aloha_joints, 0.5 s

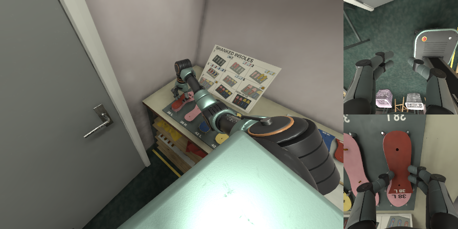R joints 36 26 65 21 -103 -23, 570 -450 898, 0 0 -100, 98 21 -1, 29, tips 0 -23 146, 12 23 147, -12 23 147. L joints -38 9 128 0 -92 89, 208 291 773, -3 12 -99, -11 -99 -12, 30, tips 0 24 145, 12 -23 147, -12 -23 147. Torso joints 758. Base. Head -36 52. Camera 115 -44 1512, 50 -36 -79, -59 -81 0
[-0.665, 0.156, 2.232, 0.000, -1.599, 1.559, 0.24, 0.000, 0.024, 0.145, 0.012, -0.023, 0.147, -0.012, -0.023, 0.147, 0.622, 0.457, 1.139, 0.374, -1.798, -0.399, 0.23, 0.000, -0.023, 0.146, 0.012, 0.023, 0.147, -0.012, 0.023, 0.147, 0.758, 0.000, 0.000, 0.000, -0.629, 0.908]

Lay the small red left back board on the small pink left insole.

[-0.666, 0.156, 2.233, 0.000, -1.598, 1.559, 0.24, 0.000, 0.024, 0.145, 0.012, -0.023, 0.146, -0.012, -0.023, 0.146, 0.613, 0.457, 1.149, 0.376, -1.797, -0.395, 0.11, 0.000, -0.007, 0.140, 0.012, 0.010, 0.143, -0.012, 0.010, 0.143, 0.758, 0.000, 0.000, 0.000, -0.629, 0.908]
